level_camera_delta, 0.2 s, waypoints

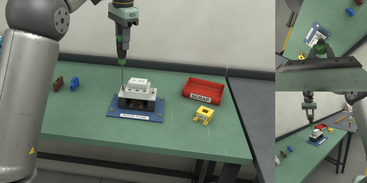R -38 295 748, 0 100 -1, -53 1 85, 31. Camera 535, 2 54 84, 100 -4 0

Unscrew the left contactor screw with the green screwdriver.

R502503500501389500491
